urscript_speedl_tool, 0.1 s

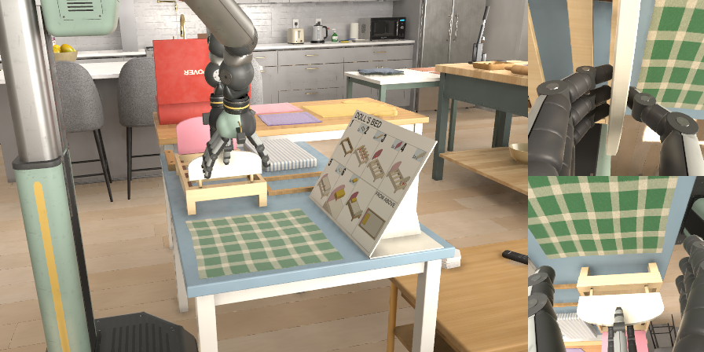R -76 338 1152, -6 97 25, -97 1 -24, 126, tips 0 -75 145, 23 74 147, 0 74 147, -23 74 147. L -120 375 1351, 2 100 0, 25 0 -97, 8, tips 0 15 144, 23 -10 146, 0 -11 146, -23 -11 146. Base. Camera 534, -1 31 95, 100 3 0

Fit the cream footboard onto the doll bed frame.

speedl(in_tool([0.000, 0.000, 0.000, 0.00, 0.00, 0.00]), a=5) # right
rq_move(0) # right
set_thumb([0.000, 0.000, 0.000]) # right
set_index([0.000, 0.000, 0.000]) # right
set_middle([0.000, 0.000, 0.000]) # right
set_ring([0.000, 0.000, 0.000]) # right
speedl(in_tool([0.003, -0.009, 0.001, 0.00, 0.00, 0.00]), a=5) # left
rq_move(255) # left
set_thumb([0.000, 0.000, 0.000]) # left
set_index([0.000, 0.000, 0.000]) # left
set_middle([0.000, 0.000, 0.000]) # left
set_ring([0.000, 0.000, 0.000]) # left
set_base([0.000, 0.000, 0.00])
